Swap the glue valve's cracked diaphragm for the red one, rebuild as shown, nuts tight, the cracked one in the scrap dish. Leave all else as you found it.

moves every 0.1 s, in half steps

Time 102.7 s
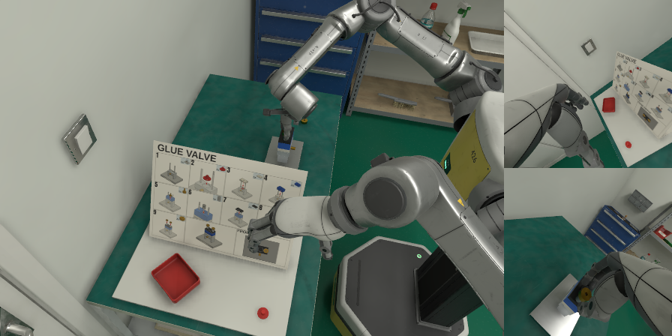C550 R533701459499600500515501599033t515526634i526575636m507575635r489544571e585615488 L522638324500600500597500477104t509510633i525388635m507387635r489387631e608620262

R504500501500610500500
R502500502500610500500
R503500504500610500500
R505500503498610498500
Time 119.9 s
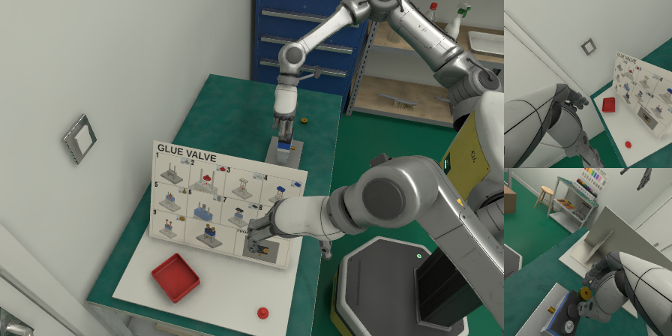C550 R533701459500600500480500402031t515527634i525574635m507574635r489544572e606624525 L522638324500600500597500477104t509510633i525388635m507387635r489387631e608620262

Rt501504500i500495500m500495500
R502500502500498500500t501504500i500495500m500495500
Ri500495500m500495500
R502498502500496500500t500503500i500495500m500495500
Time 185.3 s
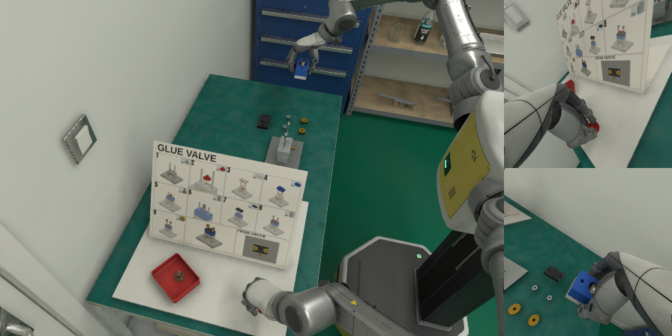C550 R551693530498600491403500524037t514523634i525576635m507576635r489576631e660624548 L513722327499600500577501436009t516463634i525440636m506436635r489444631e597636261

Rt498523494 L502386500t501493498
Rt498523494 L502384500t501492498i499507498
Rt498523494 L502386500t501492498
Rt498523494 L502386500t500493498
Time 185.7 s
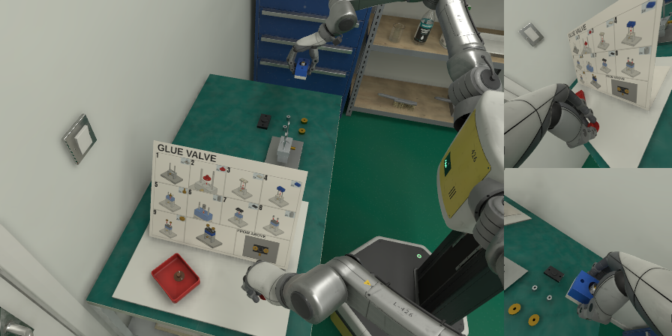C550 R551693530498600491403500524037t514523634i525576635m507576635r489576631e660624548 L513699327499600500577501436007t517461634i526439636m506437635r489444631e604631260

Rt498523494 L503384504t500493498i498508497
Rt498523494 L504384510
Rt498523494 L506388523e488474514
Rt498523494 L507396539
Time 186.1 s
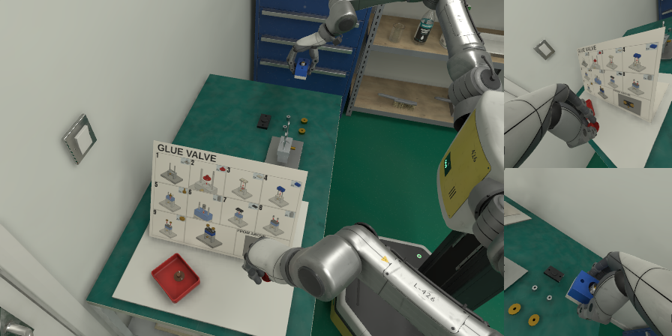C550 R551693530498600491403500524037t514523634i525576635m507576635r489576631e660624548 L514676329499600500577501436007t517461634i525439636m506437635r489444631e605627261

Rt498523494r499496499 L511408561
Rt498523494 L516426579
Rt498523494m500494498 L516444595
Rt498523494 L518464602
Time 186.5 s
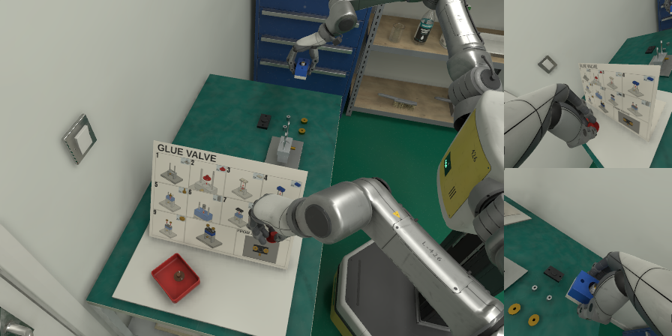C550 R551693530498600492403500524037t514523634i525576635m507576635r488576631e660624548 L516660344500600500577500436007t517461634i525439636m506437635r489444631e598622266

Rt498523494 L521482608e445472546
Rt498523494 L521490608e446472550
Rt498523494 L521496610e443474557
Rt498523494 L521498610e439478561
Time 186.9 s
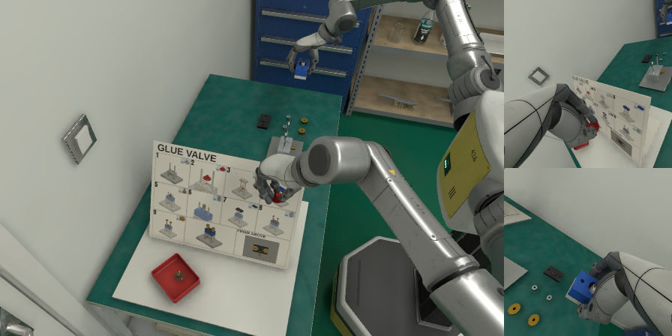C550 R551693530498600491403500524037t514523634i525576635m507576635r488576631e660625548 L519658367500600500577500437007t517461634i525439636m506437635r489444631e587617276

Rt498523494 L521500610e441478567
Rt498523494 L521500608e441478571
Rt498523494 L521500608e444478577
Rt498523494 L521498608
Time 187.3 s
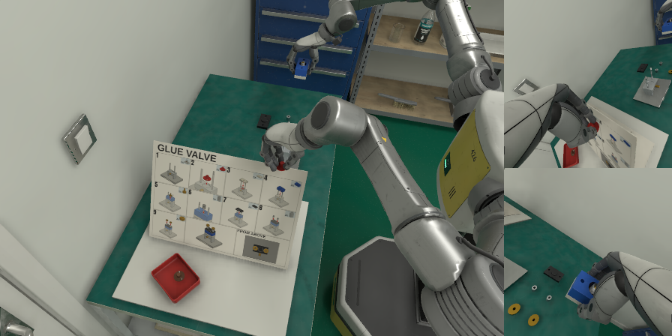C550 R551693531498600491403500524037t514523634i525576635m507576635r488576631e660624548 L523658390500600500577500436007t517461634i525439636m506437635r489444631e575612290

Rt498523494r501496499 L521498608
Rt498523494 L521498608
Rt498523494 L521498608e460482596
Rt498523494 L521498608e464482599
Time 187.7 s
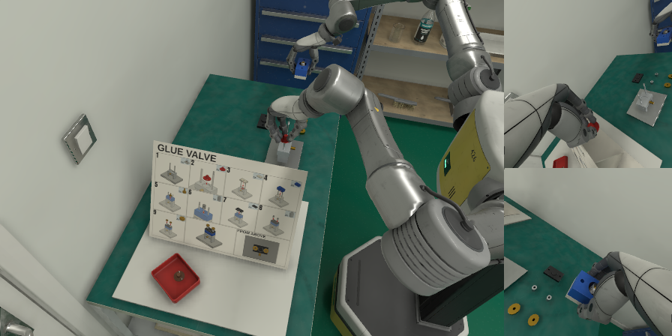C550 R551693531498600491403500524037t514523634i525576635m507576635r489576631e660625548 L527658413500600499577500436007t517461634i525439636m506437635r489444631e565608309

Rt498523494 L521498608e469484603
Rt498523494 L520498606e473490604
Rt498523494 L520500606e480494605
Rt498523494 L520502606e484498606
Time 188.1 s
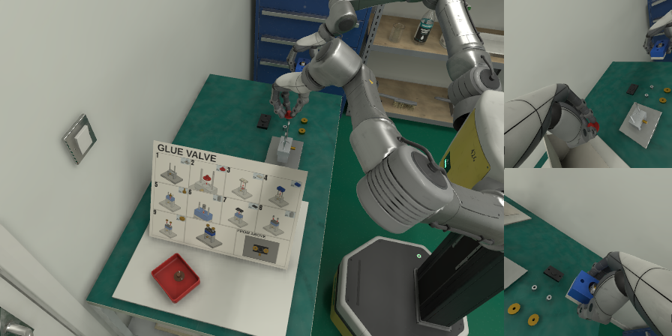C550 R551693531498600491403500524037t514523634i525576635m507576635r489576631e660624548 L530658436500600499577499436007t517461634i525439636m506437635r489444631e560605330

Rt498523494 L520512604e486504608
Rt498523494 L519526600e488512606
Rt498523494 L517548588
Rt498523494 L515570573
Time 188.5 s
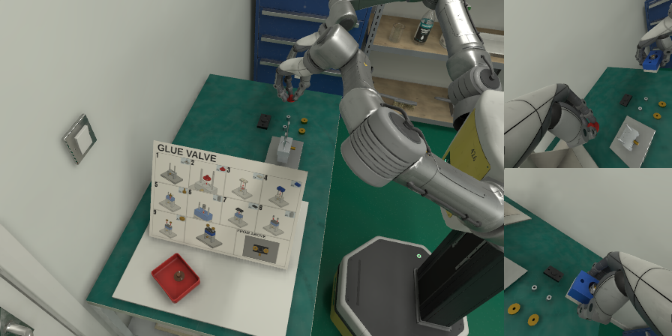C550 R551693531498600491403500524037t514523634i525576635m507576635r489576631e660624548 L534664458500600499577499436007t517461634i525439636m506437635r489444631e558606351

Rt498523494 L508590547
Rt498523494 L504604526
Rt498523494 L502604510e476558524
Rt498523494 L502596500
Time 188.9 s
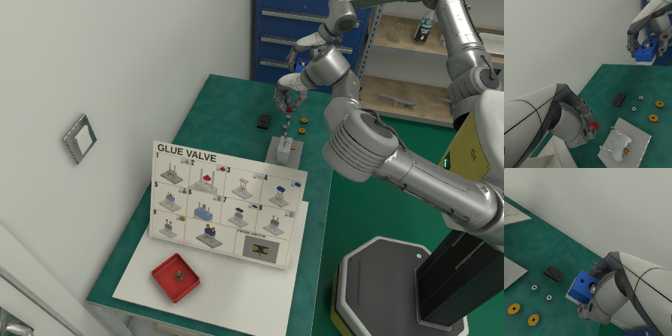C550 R551693531498600491403500524037t514523634i525576635m507576635r489576631e660624548 L535684466500600499577500436007t517461634i525439636m506437635r489444631e553617360

Rt498523494 L503574495
Rt498523494 L501550496
Rt498523494 L501524496
Rt498523494
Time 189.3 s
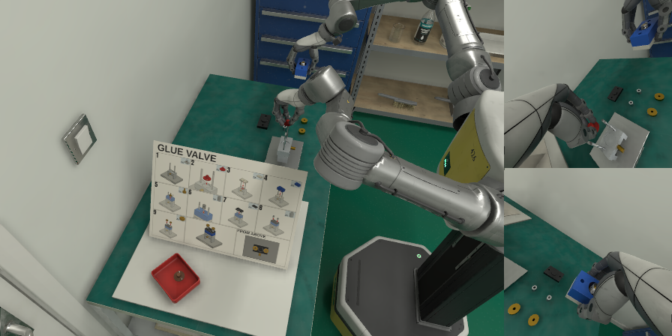C550 R551693531498600491403500524037t514523634i525576635m507576635r489576631e660624548 L535696466500600500577500436007t517461634i525439636m506437635r489444631e550624361

Rt498523494 L503500495
Rt498523494
Rt498523494
Rt498523494
Rt498523494
Rt498523494 L501496496
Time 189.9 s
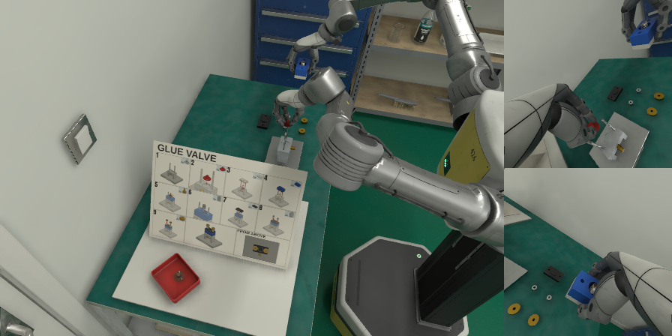C550 R551693531498600491403500524037t514523634i525576635m507576635r489576631e660624548 L535696465500600500577500436007t517461634i525439636m506437635r489444631e550624361

Rt498523494
Rt498523494i500488497
Rt498523494
Rt498523494
